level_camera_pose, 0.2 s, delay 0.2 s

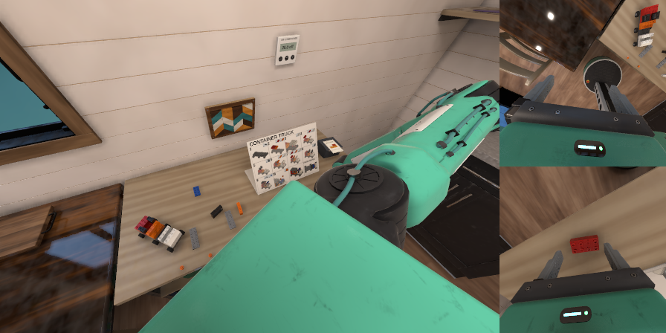R 405 739 473, 1 100 0, -99 1 -11, 82. L -503 296 -110, 0 100 0, 70 0 72, 110. Base. Head -46 49. Camera 797, 0 75 66, 100 0 0
R601685368501600500401501489082 L374574222500600500570500572110 B500500500 E500500

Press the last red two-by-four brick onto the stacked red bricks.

R600690369501600500400501490082
